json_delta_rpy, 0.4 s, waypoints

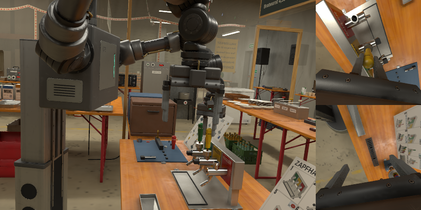R 436 -361 1170, 0 0 -100, 99 17 0, 110. L 540 135 1018, 0 0 -100, -92 39 0, 25. Base. Camera 409 -989 1287, -8 99 -15, 99 9 7

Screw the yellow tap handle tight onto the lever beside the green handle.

{"right": {"position": {"x": 0.5, "y": 0.5, "z": 0.0}}, "left": {"position": {"x": 0.1, "y": 0.6, "z": -1.3}, "rotation": {"roll": 0.0, "pitch": -0.1, "yaw": 2.3}, "grip": 0.32}, "base": {"forward": 0.0, "left": 0.1, "turn_left": 0.0}}
